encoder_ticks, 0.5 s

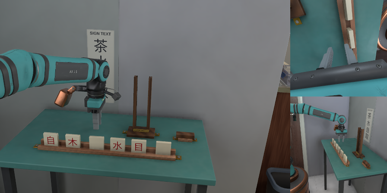R joints 19 3 101 0 76 -107, 652 -207 100, 0 0 -100, -100 4 0, 33. Camera -356 -408 612, 93 1 -36, 3 -100 4
2268,2085,3193,2049,2909,832,33

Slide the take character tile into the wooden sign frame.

2287,2053,3280,2049,2855,795,33
